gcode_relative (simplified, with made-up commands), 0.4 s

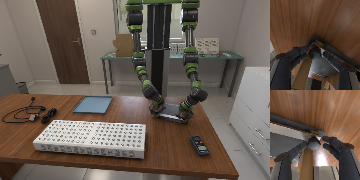R 499 -70 52, -30 -3 -95, 9 -100 1, 40, tips 0 -30 145, 12 27 147, -12 28 146. L 573 119 51, -33 12 -94, 9 -98 -16, 40, tips 0 29 145, 12 -28 147, -12 -28 146. Base. Camera 1424 -205 704, -89 -2 -45, -1 100 -3

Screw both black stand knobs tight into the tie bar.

T1 G91 G1 X-0.7 Y1.6 Z0.9 A-0.2 B0.1 C25.5 S39.7
T2 G91 G1 X-0.2 Y1.0 Z-0.1 A0.0 B-0.3 C18.4 S39.4
